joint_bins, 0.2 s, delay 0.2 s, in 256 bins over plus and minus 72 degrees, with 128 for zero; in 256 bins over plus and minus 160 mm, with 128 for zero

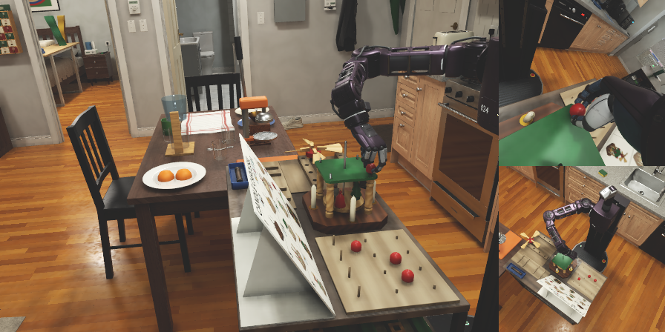R joints 87 36 -97 102 116 -64 -64, 413 -30 169, 3 -4 -100, -50 86 -5, 18, tips 13 23 104, 20 54 105, 5 55 105, -8 36 47, -18 35 43. Torso joints 756. Base. Camera 792 913 617, -5 -91 -40, -100 8 -5

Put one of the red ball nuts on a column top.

128 128 128 128 128 128 128 11 127 122 130 129 131 129 128 132 130 128 128 128 128 128 128 128 128 128 128
